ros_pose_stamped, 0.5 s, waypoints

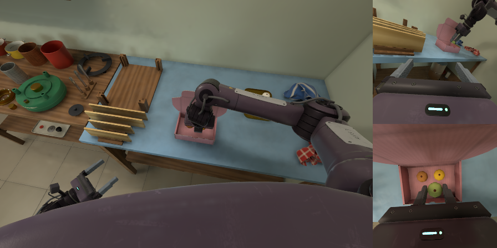R 472 -101 84, 33 -10 -94, -26 -96 1, 39. L 320 289 52, 65 -76 -7, -72 -64 26, 110. Base. Camera 120 -5 719, 49 -6 -87, -11 -99 0
right_pose: {position: {x: 0.4715, y: -0.1014, z: 0.0837}, orientation: {x: 0.976, y: -0.131, z: 0.173, w: 0.026}}
right_gripper: {position: 0.0389}
left_pose: {position: {x: 0.3200, y: 0.2895, z: 0.0518}, orientation: {x: 0.699, y: -0.216, z: 0.575, w: 0.366}}
left_gripper: {position: 0.1100}
base: {forward: 0.0000, left: 0.0000, turn_left: 0.000}

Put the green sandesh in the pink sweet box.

right_pose: {position: {x: 0.4827, y: -0.0583, z: 0.0282}, orientation: {x: 0.983, y: -0.056, z: 0.175, w: 0.009}}
right_gripper: {position: 0.0529}
left_pose: {position: {x: 0.3200, y: 0.2894, z: 0.0520}, orientation: {x: 0.699, y: -0.216, z: 0.576, w: 0.365}}
base: {forward: 0.0002, left: 0.0000, turn_left: 0.000}
